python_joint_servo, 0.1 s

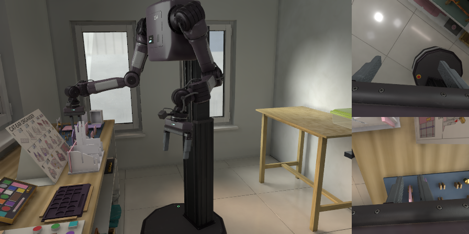R joints 14 10 22 68 -39 -83 -55, 488 -383 874, 0 0 -100, 94 -34 0, 26. L joints -30 -9 43 116 -62 -68 31, 245 370 903, 17 3 -99, 17 -99 0, 110. Torso joints 920. Base. Camera 697 1179 1251, -48 -85 -22, -87 50 -3
right.servo_j([0.238, 0.180, 0.383, 1.188, -0.686, -1.448, -0.956])
right.gripper.move(0.026)
left.servo_j([-0.532, -0.149, 0.748, 2.029, -1.076, -1.182, 0.537])
left.gripper.move(0.110)
torso.move(0.920)
base.move(0.000, 0.000, 0.000)

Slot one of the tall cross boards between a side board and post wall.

right.servo_j([0.218, 0.236, 0.469, 1.148, -0.732, -1.409, -1.007])
left.servo_j([-0.532, -0.149, 0.747, 2.029, -1.075, -1.182, 0.537])
